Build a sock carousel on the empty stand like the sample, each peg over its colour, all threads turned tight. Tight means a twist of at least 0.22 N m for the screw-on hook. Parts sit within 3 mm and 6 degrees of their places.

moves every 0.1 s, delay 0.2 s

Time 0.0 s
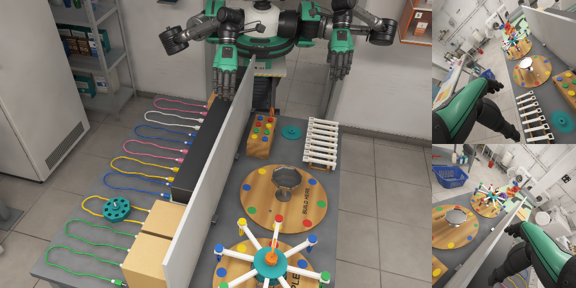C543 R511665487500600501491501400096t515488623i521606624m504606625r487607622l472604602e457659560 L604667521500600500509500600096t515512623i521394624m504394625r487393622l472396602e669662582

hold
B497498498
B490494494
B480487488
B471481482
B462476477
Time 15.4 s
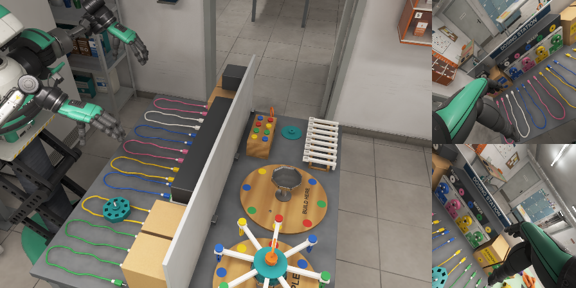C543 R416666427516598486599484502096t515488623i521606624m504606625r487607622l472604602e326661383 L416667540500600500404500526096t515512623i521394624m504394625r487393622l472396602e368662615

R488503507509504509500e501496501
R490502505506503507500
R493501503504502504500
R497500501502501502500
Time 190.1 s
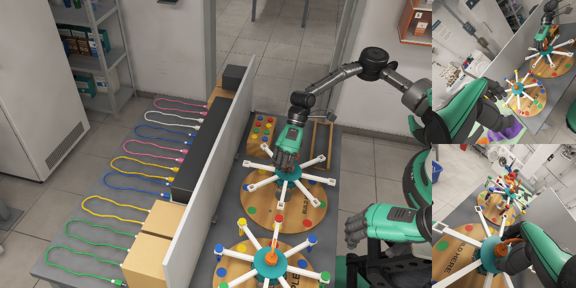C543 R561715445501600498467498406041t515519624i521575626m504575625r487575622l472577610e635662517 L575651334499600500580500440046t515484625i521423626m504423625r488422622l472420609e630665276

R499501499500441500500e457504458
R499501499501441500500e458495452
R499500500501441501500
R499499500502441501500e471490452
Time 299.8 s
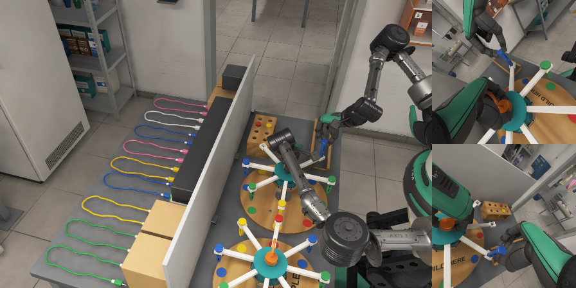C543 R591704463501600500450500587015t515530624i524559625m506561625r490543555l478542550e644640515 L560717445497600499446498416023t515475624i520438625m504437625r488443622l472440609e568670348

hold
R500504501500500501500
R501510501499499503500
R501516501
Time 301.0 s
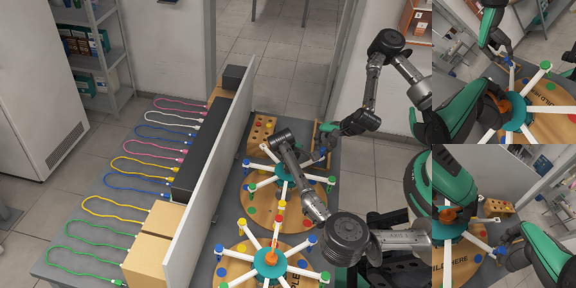C543 R592713464498600499449499586014t515530624i525558625m506561625r490543555l478542550e642644517 L560717445497600499446498416023t515475624i520438625m504437625r488443622l472440609e568670348

R497511500500498499500e497500499
R497515500500498500500
R498518500500498500500
R498518501
R498516501
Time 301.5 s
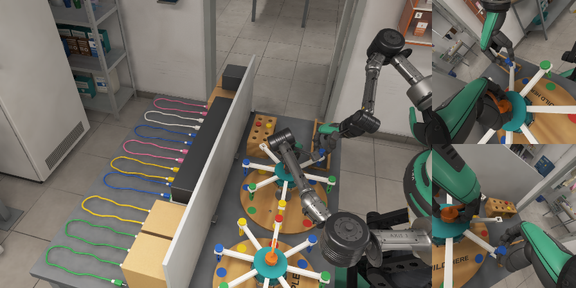C543 R592716463498600499447499585014t515530624i525558625m506561625r490543555l478542550e642644516 L560717445497600499446498416023t515475624i520438625m504437625r488443622l472440609e568670348

R498511501
hold
hold
R498502501t502519494i498493497m499490496
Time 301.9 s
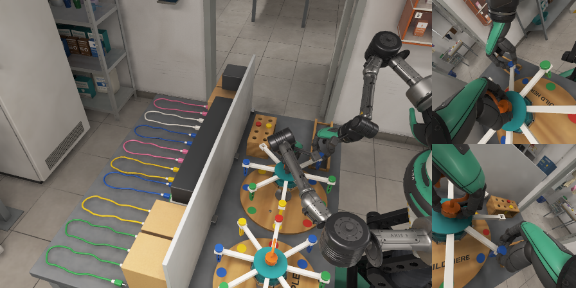C543 R592720464497600499446499584014t515530624i525558625m506561625r490543555l478542550e640646516 L560717445497600499446498416023t515475624i520438625m504437625r488443622l472440609e568670348

R498499501t501507498i499498499m500497499
Rt500499500i500501500m500501500
R498499501t500499500i500501500
R496490504t500498500i500501500m500501500
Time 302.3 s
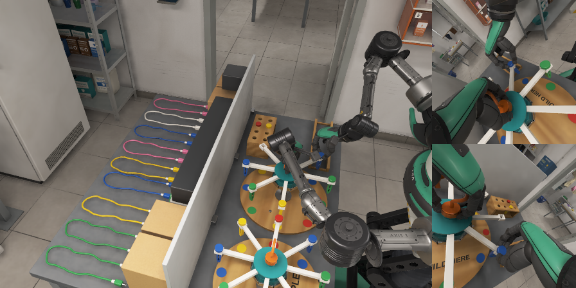C543 R592720463498600499446499584016t515529624i525559625m506562625r490543555l478542550e640646516 L560717445497600499446498416023t515475624i520438625m504437625r488443622l472440609e568670348

R492481509t500498500i500502500m500502500
R482482522500498499500t500495500i500507500m500506500r500499501l500499501e521495509
R472488536500496499500t500496500i500509500m500506500r500499502l501497503
R464495546500494499500t500498500r500499505l500499504
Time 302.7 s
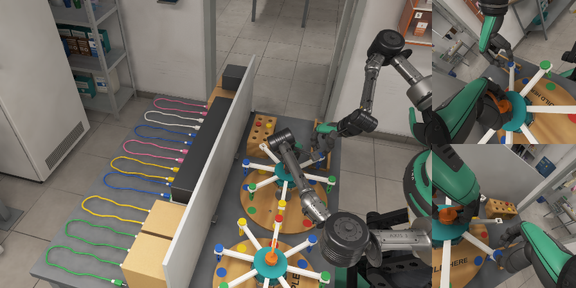C543 R590715466498600499446499584021t514526624i525561625m506564625r490543555l478542550e643645517 L560717445497600499446498416023t515475624i520438625m504437625r488443622l472440609e568670348

R460500552500492500500i499504500r500499504l500499503
R459505554501491500500m500501500r500499506l501499506e517512509
R459507554501490500500r500499505e510509505
R459511552501490500500r500499505e503508503
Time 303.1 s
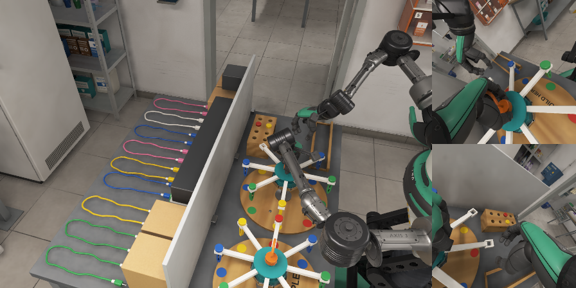C543 R575713485499600499438501579031t514523624i524569625m506569625r490541560l478540554e653648522 L560717445497600499446498416023t515475624i520438625m504437625r488443622l472440609e568670348

R459516552501490500500r500500502e496509501
R460520551501490500500r500500501e492509500
R461522549501491500500e486510498
R465522545500492500500l500500501e482508496
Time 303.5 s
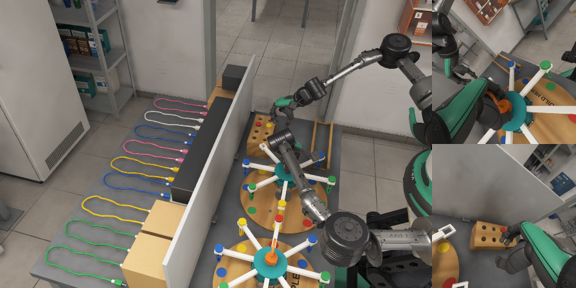C543 R559717506501600500428501569031t514524624i524570625m506570625r490540565l479539559e654652524 L560717445497600500446498416023t515475624i520438625m504437625r488443622l472440609e568670348

R470522538500494500500
R477520527501496501500
R485518517
R492511509
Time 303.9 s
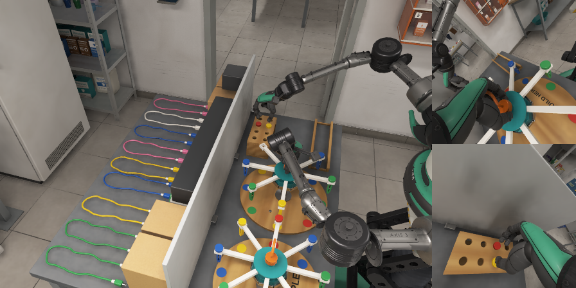C543 R546726523502600500421502561031t514524624i524570625m506570625r490540566l479539560e648655522 L560717445497600499446498416023t515475624i520438625m504437625r488443622l472440609e568670348

hold
hold
hold
hold
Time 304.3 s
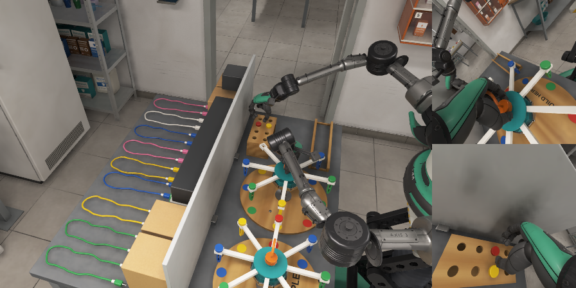C543 R543729526501600501420500560031t514524624i524570625m506570625r490540566l479539560e645657521 L560717445497600499446498416023t515475624i520438625m504437625r488443622l472440609e568670348

R498502500
hold
R499502499
hold
hold
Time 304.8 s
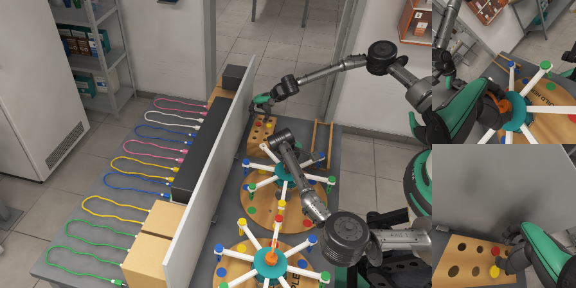C543 R543729526501600501420500561031t514524624i524570625m506570625r490540566l479539560e644657521 L560717445497600499446498416023t515475624i520438625m504437625r488443622l472440609e568670348

R498501501
R498502501
R498508501499500500500
R498515501
R498517501
R498514500
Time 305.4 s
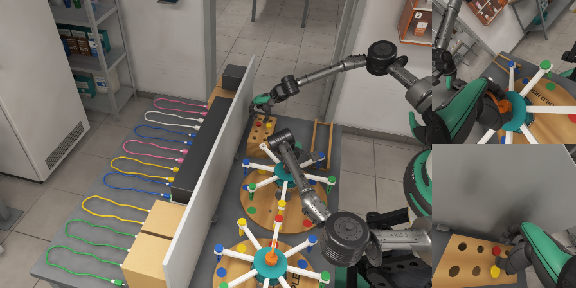C543 R543731526501600500420500561031t514524624i524570625m506570625r490540566l479539560e644658521 L560717445497600499446498416023t515475624i520438625m504437625r488443622l472440609e568670348

R498508500
hold
R499503501t501500500
hold
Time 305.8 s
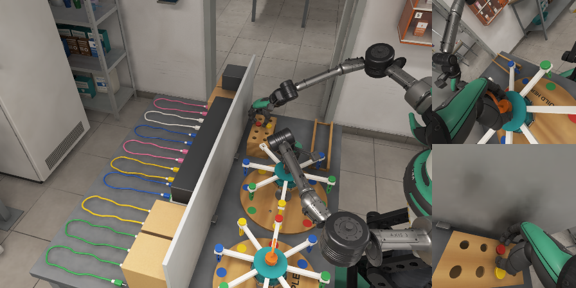C543 R543735526500600500420500561031t514523624i524570625m506570625r490540566l479539560e643660521 L560717445497600499446498416023t515475624i520438625m504437625r488443622l472440609e568670348

hold
Rt501502500i500498500m500498500
Rt500504500i500496500m500496500
hold
Ri500496500m500496500
Rt500504500i500496500m500496500
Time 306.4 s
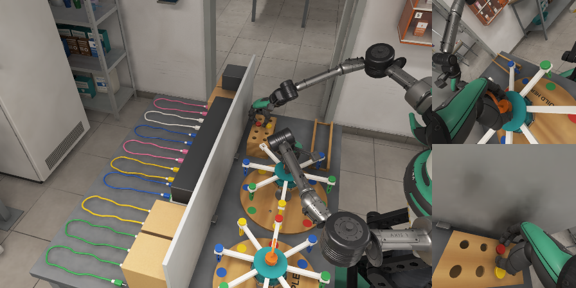C543 R543735526500600500420501561027t515525624i524566625m506566625r490540566l479539560e643660521 L560717445497600500446498416023t515475624i520438625m504437625r488443622l472440609e568670348

Rt500504500i500496500m500496500
Rt500504500i500496500m500496500
Rt501505500i500496500m500496500
Rt501501500i500496500m500496500
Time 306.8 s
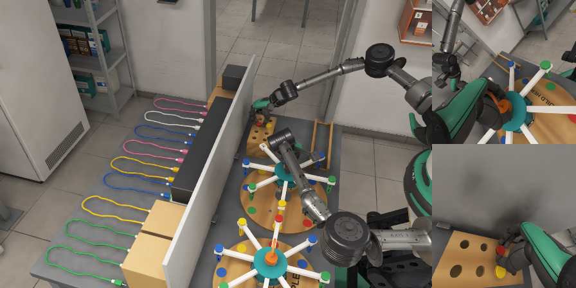C543 R543735526500600500420501561021t514527624i524562625m506562625r490540566l479539560e643660521 L560717445497600499446498416023t515475624i520438625m504437625r488443622l472440609e568670348

Rt501502500i499500500m501500500
Rt501512497i499496498m500497498r500500499l500501499
Rt502522493i498492497m499493496r500500497l501500497
R499501501t503528490i498488496m499489495
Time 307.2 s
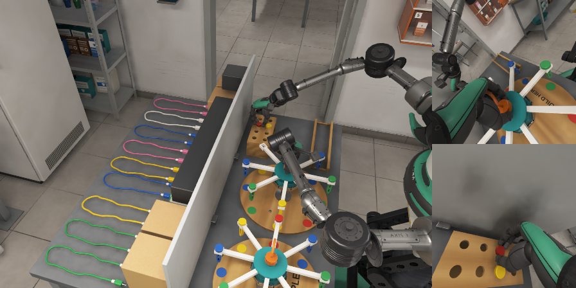C543 R543735526500600500420501561019t515527625i524561626m507560625r490540566l479539560e643660521 L560717445497600499446498416023t515475624i520438625m504437625r488443622l472440609e568670348

R499492501t503525491r500500497l501501497
R498479501i498487495m500488495r500500497l501501497
R498463501t502524492e507485501 Le500506499
R499453499r500500497l500500498e509481500
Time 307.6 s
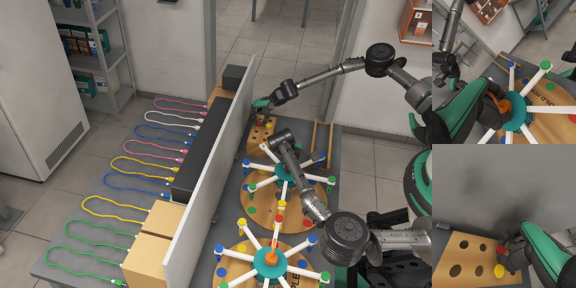C543 R543733526501600500420501561015t515530624i523561625m506560625r490540562l479539556e644659521 L560717445497600499446498416023t515475624i520438625m504437625r488443622l472440609e568670348

R503448492l500500498e511483501
R509448483r500501497l500500498e516484502
R518457469500499500500e518486503
R525470457m499489495r500501498l500501498e518489503
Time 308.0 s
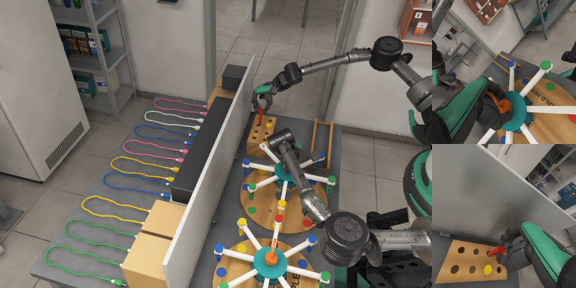C543 R544713524500600500421500561015t515530624i524560625m507560625r490540559l479540553e647653522 L560717445497600499446498416023t515475624i520438625m504437625r488443622l472440609e568670348

R528479450e516490502
R530484448e512493501
R530486447i498488496r499501499l500501499e509492500
R529488448e504491498
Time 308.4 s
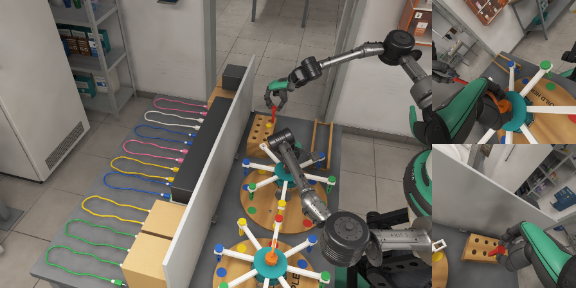C543 R555701506499600500420499560015t515530624i524560625m507560625r490541557l478541551e655648523 L560717445497600499446498416023t515475624i520438625m504437625r488443622l472440609e568670348

R526493452e501491498
R522502460499499499500e499494498
R514512475
R505519488
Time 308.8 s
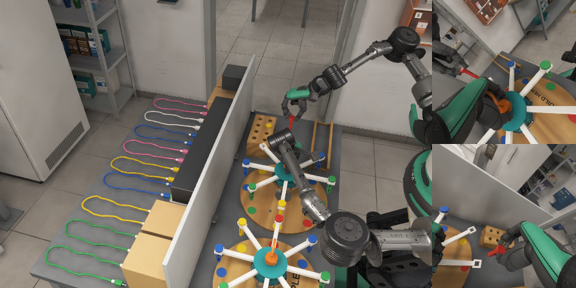C543 R568696486499600501420499560015t515530624i524561625m507560625r490542556l478542551e657645522 L560717445497600499446498416023t515475624i520438625m504437625r488443622l472440609e568670348

R500515497
Rt501524491r500501500
hold
hold
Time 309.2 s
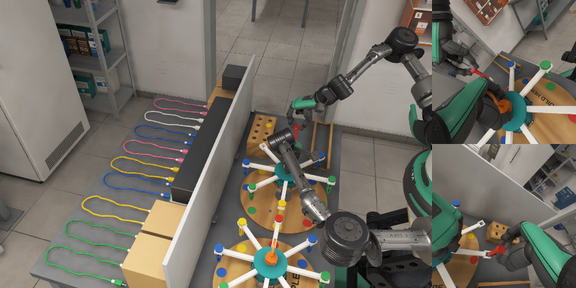C543 R571701481500600500420500559015t515530624i524561625m507560625r490542556l478542551e656645522 L560717445497600499446498416023t515475624i520438625m504437625r488443622l472440609e568670348

hold
hold
R498500501
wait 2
R498501501
hold
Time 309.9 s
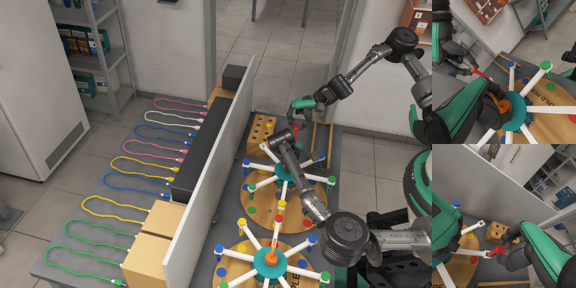C543 R571701481500600500420500559015t515530624i524561625m507560625r490543556l478542551e656645522 L560717445497600499446498416023t515475624i520438625m504437625r488443622l472440609e568670348

hold
R497501501500498501500
R497501501500496502500
R497506501
R498510501
R498509501
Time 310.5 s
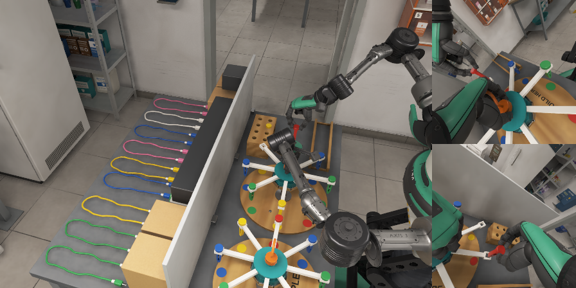C543 R570702481498600500418498557015t515530624i524561625m507560625r490543556l478542551e657646523 L560717445497600499446498416023t515475624i520438625m504437625r488443622l472440609e568670348

hold
hold
hold
R500505502498499501500
R500510502497497502500
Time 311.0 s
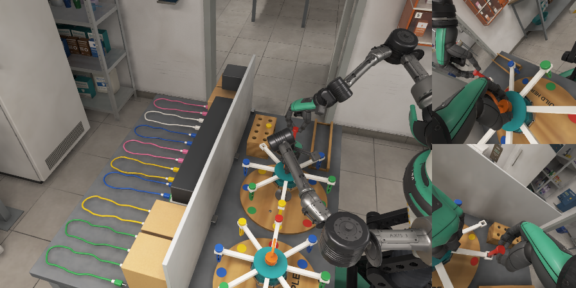C543 R570704481498600500418498557015t515530624i524561625m507560625r490543556l478542551e657647523 L560717445497600499446498416023t515475624i520438625m504437625r488443622l472440609e568670348

R500516502
R499519502
R499521500e497503500
R499519500t500523492e497502500
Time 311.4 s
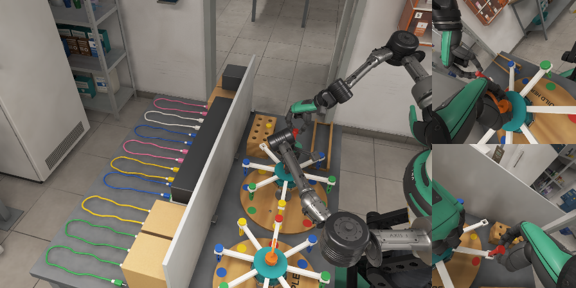C543 R570707482496600497416498554015t515530624i524561625m507560625r490543556l478542551e659650524 L560717445497600499446498416023t515475624i520438625m504437625r488443622l472440609e568670348

R498513501e498501500
R499507501
hold
hold
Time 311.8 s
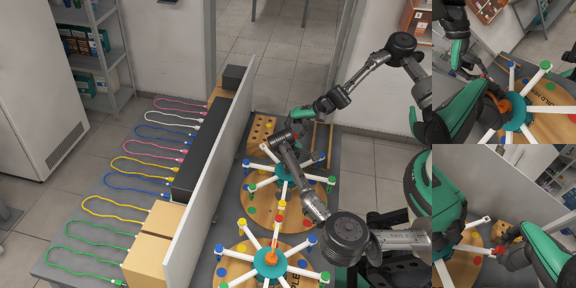C543 R570713482496600497416498554015t514530624i524560625m507560625r490543556l478542551e658651524 L560717445497600499446498416023t515475624i520438625m504437625r488443622l472440609e568670348

R498506500
R497510499
R497514499
R498517500
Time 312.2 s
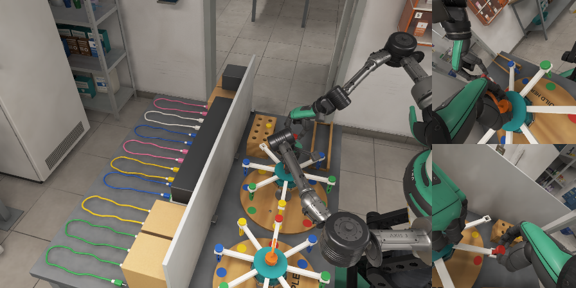C543 R570714481496600497416498554015t514530624i524560625m507560625r490543556l478542551e658651524 L560717445497600499446498416023t515475624i520438625m504437625r488443622l472440609e568670348

R498517500
R499516501
R499511501
Rt503524492
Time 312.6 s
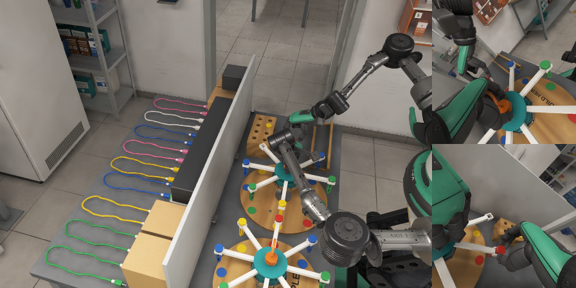C543 R570718481496600497416498554015t513530624i524560625m507560625r490543556l478542551e657652524 L560717445497600499446498416023t515475624i520438625m504437625r488443622l472440609e568670348

hold
hold
R498505500499510499500
R498505500499518500500
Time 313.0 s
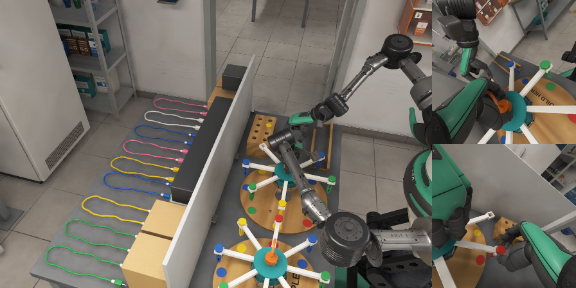C543 R570720481495600497416498554015t513530624i524560625m507560625r490543556l478542551e656653524 L560717445497600499446498416023t515475624i520438625m504437625r488443622l472440609e568670348

R498505500500515500500
hold
Rt506524492m499487494
hold
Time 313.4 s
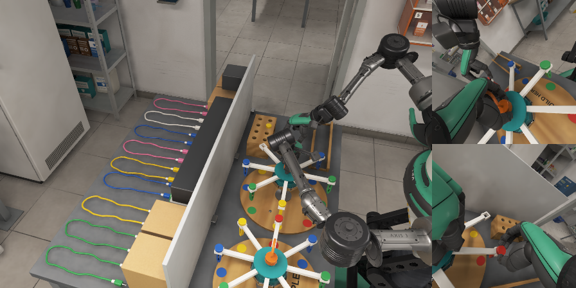C543 R570720481494600497426497567015t511530624i524559625m507561625r490543556l478542551e652651523 L560717445497600499446498416023t515475624i520438625m504437625r488443622l472440609e568670348

Rt505518494i499492497m499490496
R498503501t501506499i500497499m500497499
R498501501t499500500i500501500m500501500
R499501501t500499500i499502500m500502500
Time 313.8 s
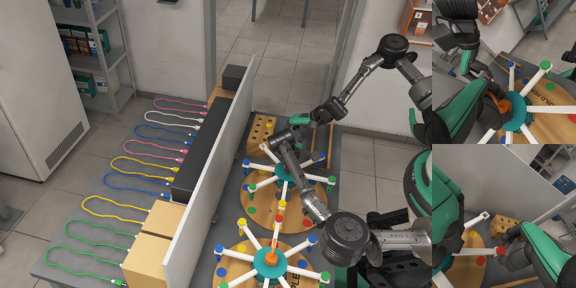C543 R570720481494600498427498568015t512530624i524559625m506560625r490543556l478542551e651651523 L560717445497600499446498416023t515475624i520438625m504437625r488443622l472440609e568670348

R499499501t500499500i499502500m500502500
R498491503t500498500i500502500m500502500e503493499
R496482507500500499500t501495500i500506500m500506500r500499501l500499501
R491483520500498499500t502495500i500508500m500507500r500498504
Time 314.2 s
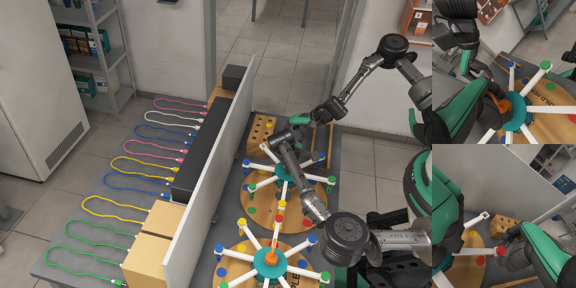C543 R570719481495600498427498568020t511528624i524562625m506563625r490543556l478542551e652651523 L560717445497600499446498416023t515475624i520438625m504437625r488443622l472440609e568670348

R485490535500497498500t503497500i500506500r500499504l500499504
R481502549500495498500r500499507
R479512554501493498500t502501500l501499506
R479520555502492498500r500499505l501499504e505509503
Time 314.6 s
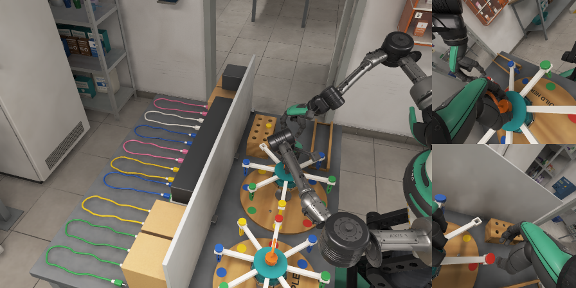C543 R567713488496600498425499566031t513523624i524569625m506569625r490541559l478540552e656650524 L560717445497600500446498416023t515475624i520438625m504437625r488443622l472440609e568670348

R479524552502492498500r500500502l500500503
R481525547501493499500r500500501l500500502e498512502
R485524539501495499500r500500501e496515502
R489521528501497499500
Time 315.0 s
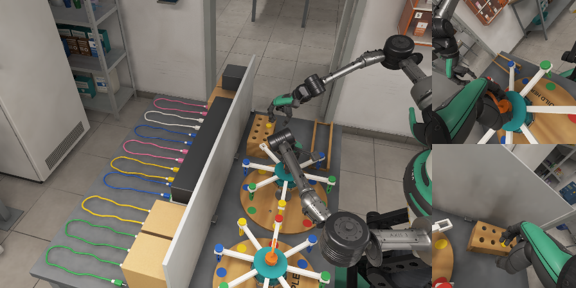C543 R558721512500600499418501557031t515524624i524570625m506570625r490540565l478540558e658656525 L560717445497600500446498416023t515475624i520438625m504437625r488443622l472440609e568670348

R492517517
R495511508
R497505503
hold
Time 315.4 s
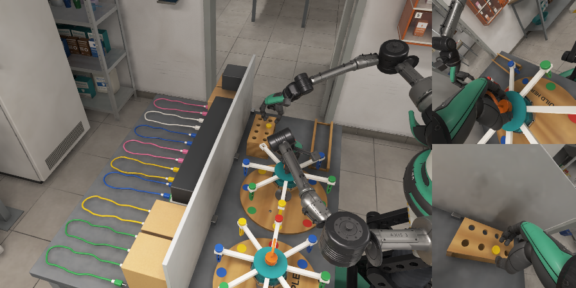C543 R554728522502600499416502554031t515524624i524570625m506570625r490540566l478539559e656659525 L560717445497600499446498416023t515475624i520438625m504437625r488443622l472440609e568670348

hold
hold
hold
R498508500500500501500
R498515499
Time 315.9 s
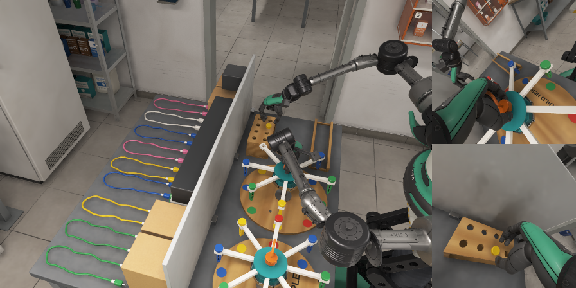C543 R554729523501600500416501554031t515524624i524570625m506570625r490540566l478539559e656659525 L560717445497600499446498416023t515475624i520438625m504437625r488443622l472440609e568670348

R498518500
R498515500
R499510500
hold
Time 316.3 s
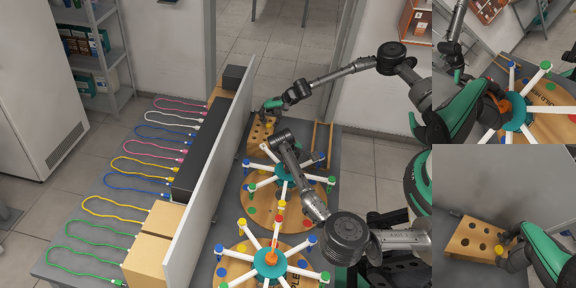C543 R554734523500600500416500554031t515524624i524570625m506570625r490540566l478539559e655660525 L560717445497600499446498416023t515475624i520438625m504437625r488443622l472440609e568670348

R499502501
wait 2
Rt500503500i500498500m500498500
Rt500505500i500496500m500496500
hold
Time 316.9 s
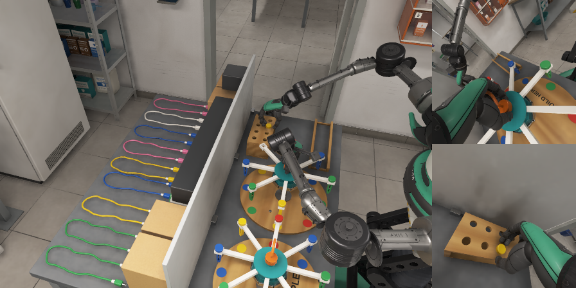C543 R554736523500600500416500554031t515524624i524570625m506570625r490540566l478539559e655661525 L560717445497600499446498416023t515475624i520438625m504437625r488443622l472440609e568670348

Rt500499500i500495500m500496500
Rt500499500i500495500m500496500
Ri500495500m500496500
Ri500495500m500496500
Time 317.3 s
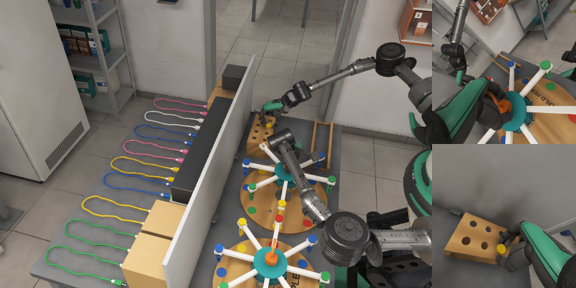C543 R554736523500600500416500554025t515526624i524566625m506565625r490540566l478539559e655661525 L560717445497600499446498416023t515475624i520438625m504437625r488443622l472440609e568670348

Ri499494500m500496500
Ri499494500m500496501
Ri500494500m500496501
Ri500493500m500495500
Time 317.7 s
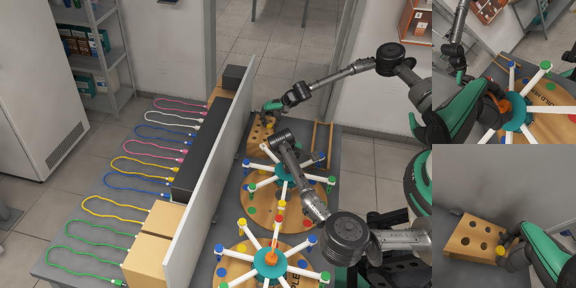C543 R554735523500600500416500554020t514525625i524560626m506560625r490540566l478539559e655661525 L560717445497600499446498416023t515475624i520438625m504437625r488443622l472440609e568670348

Ri500498499m500494499
Rt501507499i499496499m500497499
Rt502518496i498492497m499495497r500500498l501500498
Rt503527492i497488496m499491495r500500497
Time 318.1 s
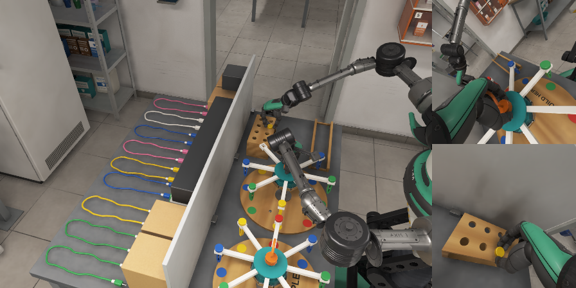C543 R554735523500600500416500554018t515523625i524557626m507556626r490540566l478539559e655661525 L560717445497600499446498416023t515475624i520438625m504437625r488443622l472440609e568670348

Rt503529491i497486494m499488494l501501497
R499501501i497484494m499487494r500500497
R499493501r500500497l501500498
R499481500r500500497l500500498
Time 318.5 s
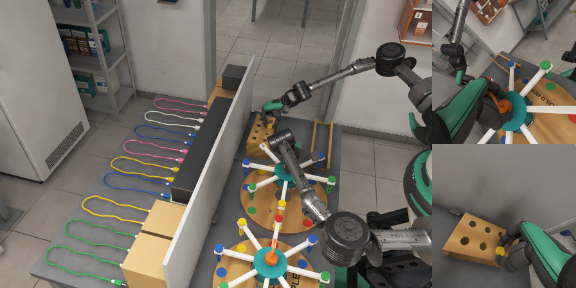C543 R554735523500600500416500554015t515527625i524557626m506556625r490540563l479540557e655661525 L560717445497600499446498416023t515475624i520438625m504437625r488443622l472440609e568670348

R498466500t503528490r500500497l500500498e506489500 Le500505499
R498457499500499500500e508487500
R497450495500497500500r500501497l500501498e505486499
R495449487500494500500e503485498
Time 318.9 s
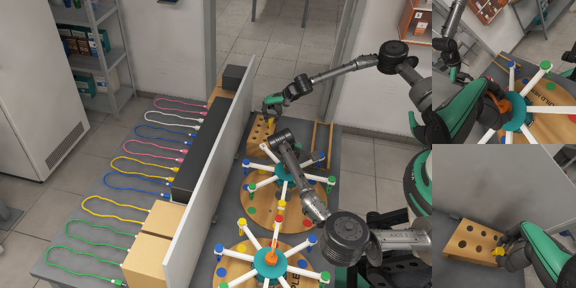C543 R554725523500600500416500554014t514527625i525556626m505555625r490540560l479540554e656659525 L560717445497600500446498416023t515475624i520438625m504437625r488443622l472440609e568670348

R491455472500487500500
R488466458500479499500i495484493r500501498l500501498
R485475449500473499500
R484481446500471500500
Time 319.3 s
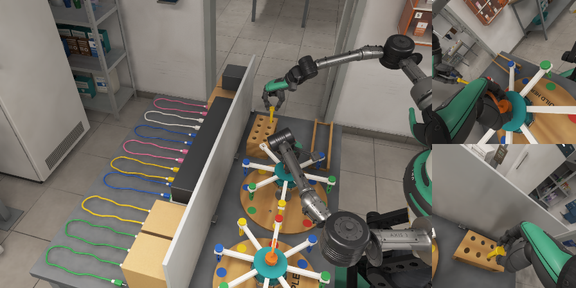C543 R551704512500600500407500538013t514527624i525556626m505555626r490541557l478541552e657652524 L560717445497600499446498416023t515475624i520438625m504437625r488443622l472440609e568670348

R484485445500471500500r499502499e481491492
R485487446500472500500e480491491
R486493452500476500500e478494490
R488502461499482500500e481499492
